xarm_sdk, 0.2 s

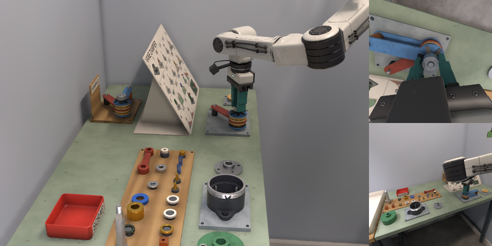R 696 157 952, 0 0 -100, -66 75 0, 33. Base. Camera 326 1599 1603, 33 -84 -44, -93 -36 0
arm.set_servo_cartesian([696.4, 157.1, 952.0, 179.9, 0.1, -138.9])
arm.set_gripper_position(298)
base.move(0.0, 0.0, 0.0)

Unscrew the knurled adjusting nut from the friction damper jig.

arm.set_servo_cartesian([696.6, 157.2, 951.5, 179.9, 0.1, -108.4])
arm.set_gripper_position(9)
